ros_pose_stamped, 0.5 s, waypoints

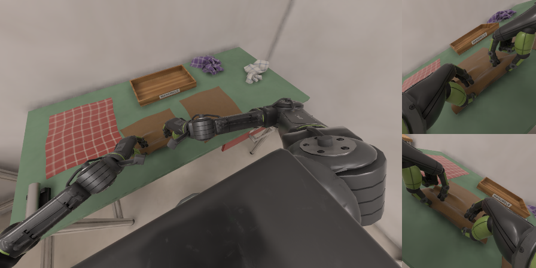R 405 -55 882, 12 29 -95, 95 23 20, 22, tips 15 28 125, 24 66 126, 7 65 125, -10 40 66, -21 39 60. L 404 62 882, 13 -29 -95, -95 22 -20, 20, tips 15 -29 124, 24 -64 125, 6 -65 126, -9 -40 65, -21 -40 58. Base. Head -28 58. Camera 82 -32 1388, 47 -25 -85, -47 -88 0
right_pose: {position: {x: 0.4053, y: -0.0555, z: 0.8819}, orientation: {x: -0.601, y: -0.783, z: -0.155, w: 0.040}}
right_gripper: {position: 0.0224}
right_thumb: {thumb_x: 0.0154, thumb_y: 0.0278, thumb_z: 0.1247}
right_index: {index_x: 0.0236, index_y: 0.0657, index_z: 0.1259}
right_middle: {middle_x: 0.0065, middle_y: 0.0646, middle_z: 0.1248}
right_ring: {ring_x: -0.0096, ring_y: 0.0399, ring_z: 0.0662}
right_little: {little_x: -0.0209, little_y: 0.0394, little_z: 0.0599}
left_pose: {position: {x: 0.4036, y: 0.0623, z: 0.8823}, orientation: {x: 0.603, y: -0.781, z: 0.156, w: 0.037}}
left_gripper: {position: 0.0202}
left_thumb: {thumb_x: 0.0152, thumb_y: -0.0294, thumb_z: 0.1243}
left_index: {index_x: 0.0239, index_y: -0.0642, index_z: 0.1253}
left_middle: {middle_x: 0.0060, middle_y: -0.0651, middle_z: 0.1255}
left_ring: {ring_x: -0.0095, ring_y: -0.0400, ring_z: 0.0653}
left_little: {little_x: -0.0209, little_y: -0.0398, little_z: 0.0584}
base: {forward: 0.0000, left: 0.0000, turn_left: 0.000}
head: {pan: -0.490, tilt: 1.012}

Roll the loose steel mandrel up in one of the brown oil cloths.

right_pose: {position: {x: 0.4125, y: -0.0548, z: 0.8819}, orientation: {x: -0.615, y: -0.774, z: -0.090, w: 0.123}}
right_gripper: {position: 0.0200}
right_thumb: {thumb_x: 0.0150, thumb_y: 0.0287, thumb_z: 0.1246}
right_index: {index_x: 0.0235, index_y: 0.0651, index_z: 0.1258}
right_middle: {middle_x: 0.0061, middle_y: 0.0645, middle_z: 0.1255}
right_ring: {ring_x: -0.0097, ring_y: 0.0400, ring_z: 0.0664}
right_little: {little_x: -0.0215, little_y: 0.0394, little_z: 0.0598}
left_pose: {position: {x: 0.4108, y: 0.0630, z: 0.8803}, orientation: {x: 0.617, y: -0.772, z: 0.090, w: 0.121}}
left_gripper: {position: 0.0183}
left_thumb: {thumb_x: 0.0150, thumb_y: -0.0318, thumb_z: 0.1239}
left_index: {index_x: 0.0230, index_y: -0.0616, index_z: 0.1246}
left_middle: {middle_x: 0.0058, middle_y: -0.0638, middle_z: 0.1244}
left_ring: {ring_x: -0.0095, ring_y: -0.0400, ring_z: 0.0655}
left_little: {little_x: -0.0211, little_y: -0.0398, little_z: 0.0578}
base: {forward: -0.0002, left: -0.0002, turn_left: 0.000}
